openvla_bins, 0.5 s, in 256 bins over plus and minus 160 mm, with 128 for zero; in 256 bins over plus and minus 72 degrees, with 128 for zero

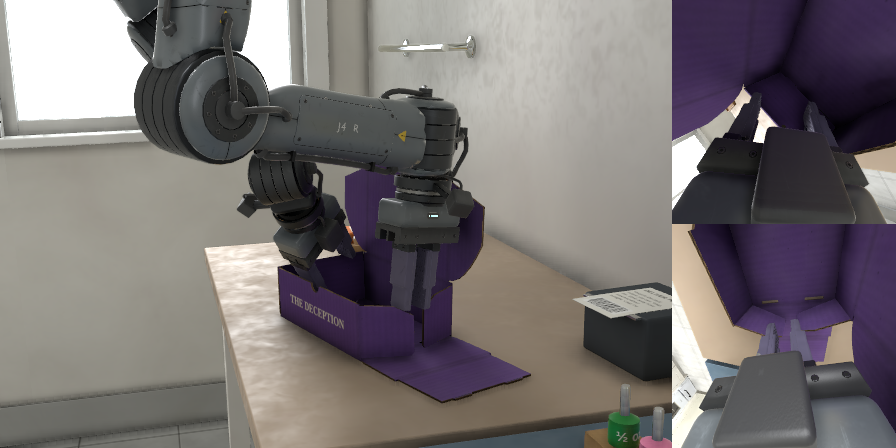R 93 92 1015, -9 99 13, 82 -1 57, 20. L -6 65 1197, 31 62 72, -54 74 -40, 62. Base. Camera 1182, -3 -98 -21

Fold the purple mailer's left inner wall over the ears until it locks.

128 128 128 128 128 128 57 126 119 127 128 141 131 161 128 128 128
